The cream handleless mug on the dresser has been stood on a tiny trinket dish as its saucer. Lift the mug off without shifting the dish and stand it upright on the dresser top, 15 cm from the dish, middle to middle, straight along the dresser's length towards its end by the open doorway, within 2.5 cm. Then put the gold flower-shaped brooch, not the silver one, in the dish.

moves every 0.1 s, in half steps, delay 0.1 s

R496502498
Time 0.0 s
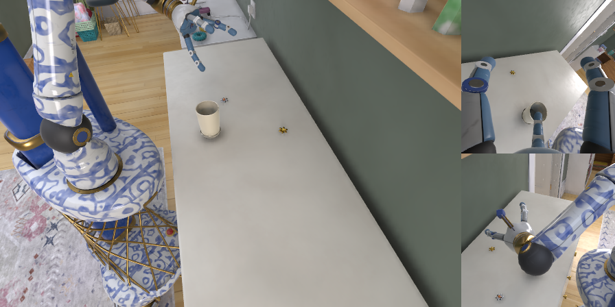C550 R486594436572538442437502423142t500418647i571541647m429541647e406536402

R490508497504500500500t500506500i495497500m505497500
R485518493508502501500t500512500i490494500m510494500
R473534488516504501500t500511500i490494500m510494500
R461552483524508504500t500505501i496498501m504498501
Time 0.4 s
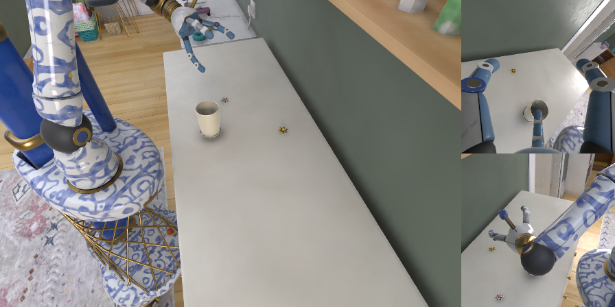C550 R484596435571541443436505423130t500427647i563536647m437536647e405536401

R452564478530508504500t500514503i480489503m520489503
R450570478534510505500t500499499i498499499m502499499
R448572478534510505500t500498498
R448572478534510507500t500498499i500500499m500500499
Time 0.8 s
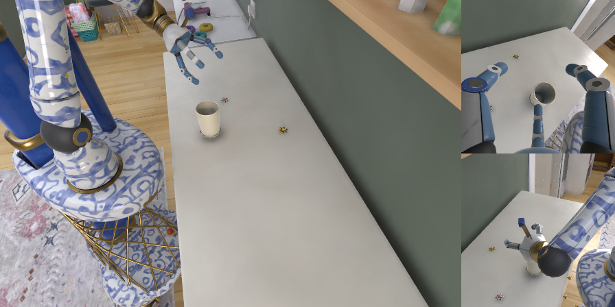C550 R475611431567554449431520430109t500434648i553531648m447531648e403534396

R448570476534510507500t500500499i504502499m496502499
R450568476532510507500
R457556481526508504500
R471538488520504504500
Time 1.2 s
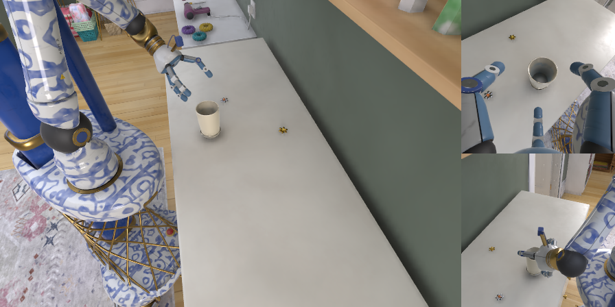C550 R465626426562567459426532441117t500432646i557533647m443533647e400532391

R483522493512502503500
hold
R494502500
hold
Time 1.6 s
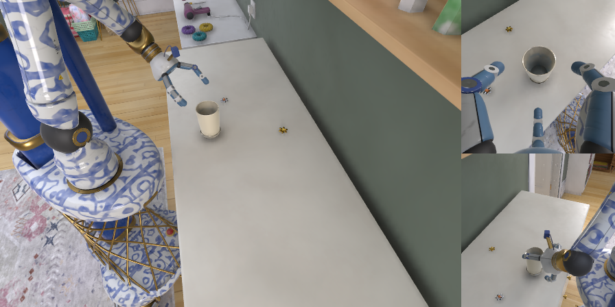C550 R462630425561570463425536444119t500432646i558534647m442534647e399531389

hold
hold
hold
R492502499
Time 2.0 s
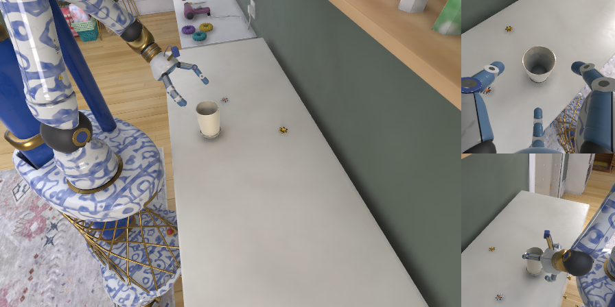C550 R462630425561571463425536444119t500432646i558534647m442534647e399531389

hold
hold
hold
R503512492
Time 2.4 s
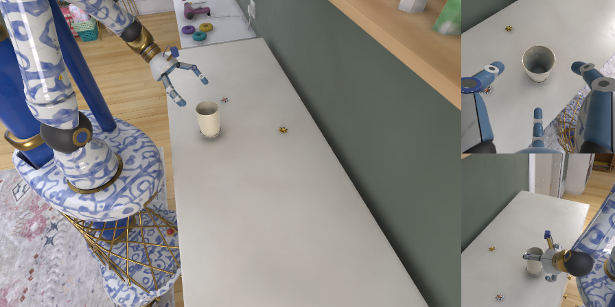C550 R462630425561570463425536444119t500432646i558534647m442534647e399531389

R509526487
R518538481
R524542478
R526542478
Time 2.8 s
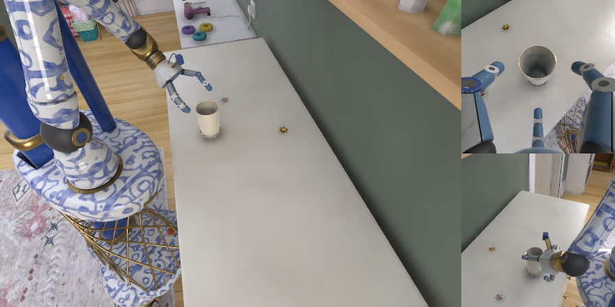C550 R465636422561570463425535444119t500432646i558534647m442534647e401532391

R526538480t500505500i498499500m502499500
R521532484t500506500i496498500m504498500
R515526487
R507514491t500502501i496498501m504498501
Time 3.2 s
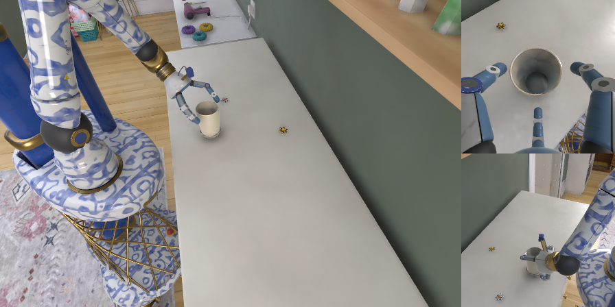C550 R471643418561570463425535444112t500437646i556532647m444532647e405534395

Rt500512501i484491501m516491501
R496500500t500499500i499500500m501499500
Rt500507500i488493499m512493499
Rt500494499i507504499m493504499
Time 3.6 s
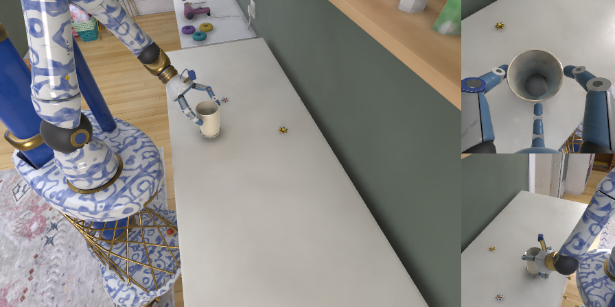C550 R472644417561571463425536444097t500442647i548528648m452528648e407534396

hold
hold
hold
hold
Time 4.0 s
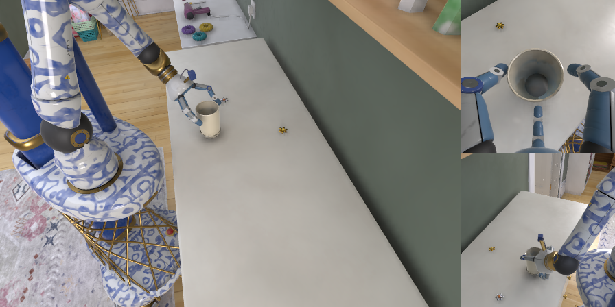C550 R472644417561571463425536444107t500438646i553531647m447531647e407534396

Rt500510501i495497500m505497500
Rt500516500i490494500m510494500
Ri490494500m510494500
Rt500497500i490494500m510494500
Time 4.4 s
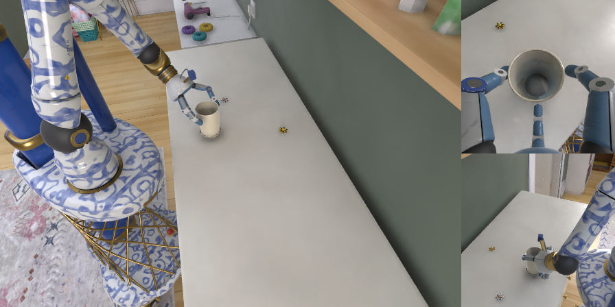C550 R472644417561571463425536444090t500449647i547527647m453527647e407534396

Rt500489500i494497500m510494500
Rt500490500i501501500m510494500
Rt500501500i497498500m502499500
Rt500510500i492495499m505497499
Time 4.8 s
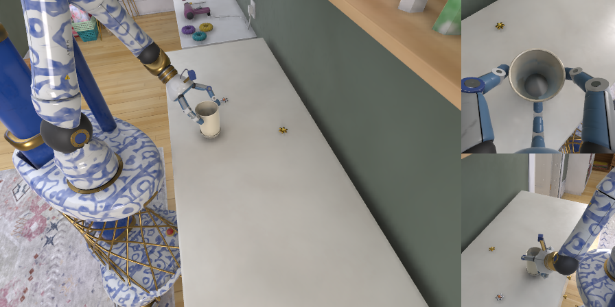C550 R472644417561571463425536444083t500441647i542525647m464521647e407534396

Rt500513500i486492498m508495498
Rt500510499i488493498m509495498
Rt500511499i487492498m510494498
hold
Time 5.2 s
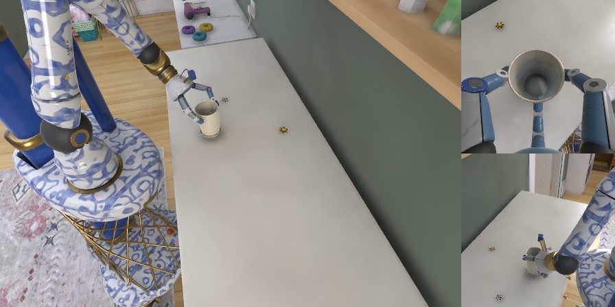C550 R472644417561571463425536444074t500448647i538523647m466520646e406534396

Ri488491498
Ri489490497
hold
hold
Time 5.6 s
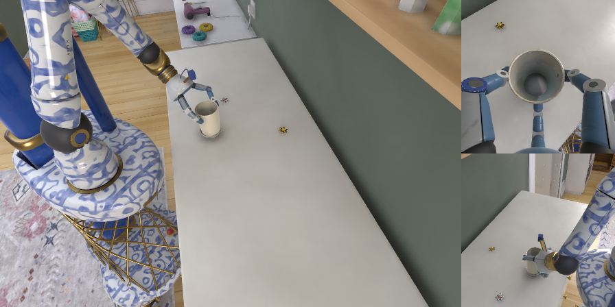C550 R472644417561571463425535444073t500449647i537523647m467519646e406534396

R496490498
R496478496
R496472496i491488498m505498499
R496472498
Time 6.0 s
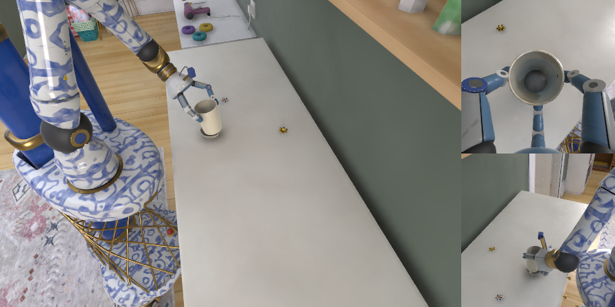C550 R472641417561571463425535444069t500449647i535524646m470517646e405533394

R496484498i492487497m503498499
R496494498
Ri492486497
hold
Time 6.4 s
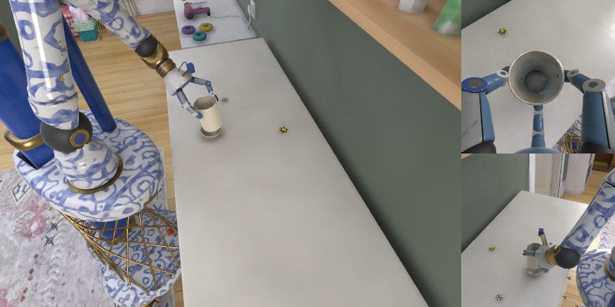C550 R472638417561571463425535444070t500449647i536523647m471518645e404532391

R496500498
R499500490502504500500
R504500476504510500500i493486497m502499500
R510500457506518498500
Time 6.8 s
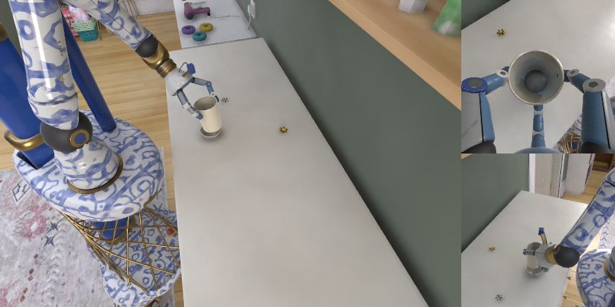C550 R473638415560571463424536446070t500448647i536523647m471517645e404532390

R515498439508526499500
R518498429510530499500
R520498423510532499500
R520498423512532499500m500498500
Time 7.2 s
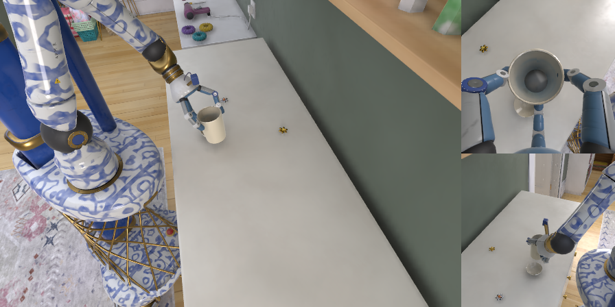C550 R477638402552574457415539464070t500448647i537522647m471518646e404531386

R520500423512530499500
R520510427510530499500
R517522435508528499500e542514525
R509538459504516498500
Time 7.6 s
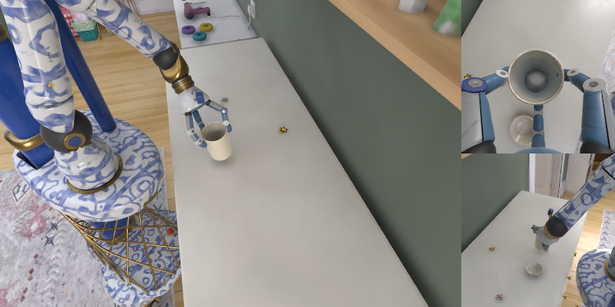C550 R481640386541578452410541488070t500448647i537522647m471518646e405530382

R499546484502506498500
R496540498
R496528500
R494514500
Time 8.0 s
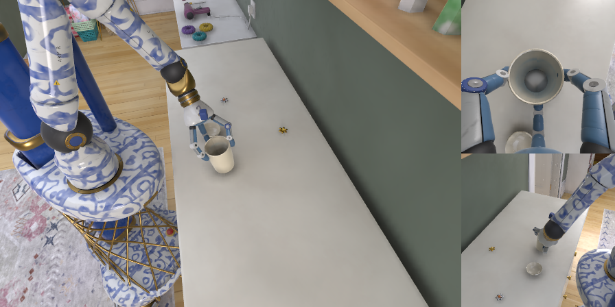C550 R482648382539578452409542494070t500448647i537522646m471517646e411533387

Ri490488497m499499500
hold
hold
R496504498t500506500i495495499
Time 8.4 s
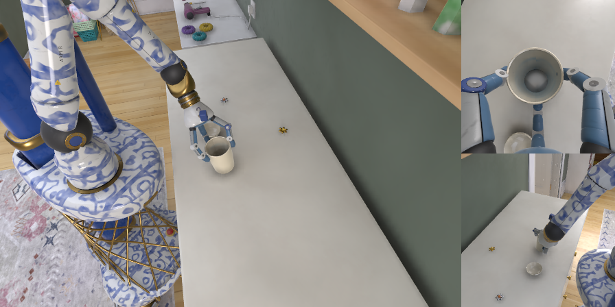C550 R482649382540578452409542494071t500447647i538520646m470517646e412533388

Rt500501500i500500501m501500500
Rt500499500i501500500m500501500
Rt500499500i501501500m499501500
Rt500498500i502501500m498502500
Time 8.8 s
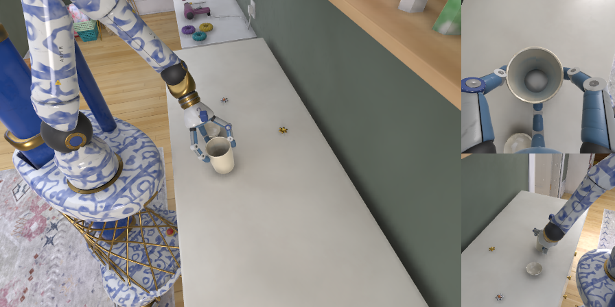C550 R482649382540578452409542494074t500445647i540521647m470517646e412533388

Rt500498500m497502500
Rt500495500i507505500m490506500
Rt500495500m486508501
Rt500496500m487507501
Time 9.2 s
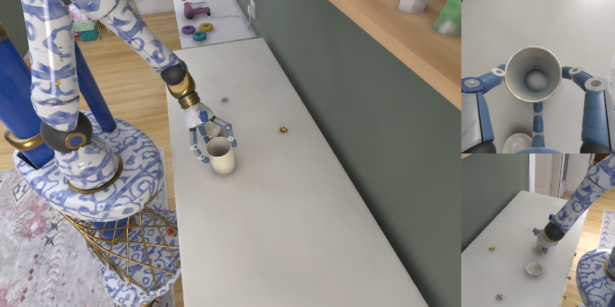C550 R482649382539578452409542494085t500440647i544524647m464521646e412533388

Rt500498500i502502500
Rm496502500
hold
hold
